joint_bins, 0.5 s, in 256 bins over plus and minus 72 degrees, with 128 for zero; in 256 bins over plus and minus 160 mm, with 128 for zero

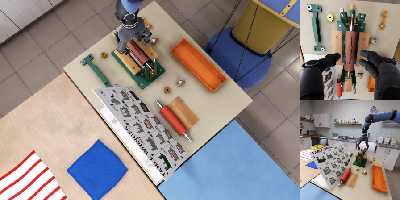R joints 129 45 -130 105 -73 23 -25, 752 -358 177, 0 0 -100, -98 19 0, 55, tips 0 -39 177, 15 38 178, -15 38 178. Torso joints 640. Base. Camera 1065 20 1107, -18 -18 -97, -63 77 -3

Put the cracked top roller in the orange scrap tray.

124 128 126 129 132 124 129 94 128 128 128 128 128 128 128 128 128 128 128 128 128
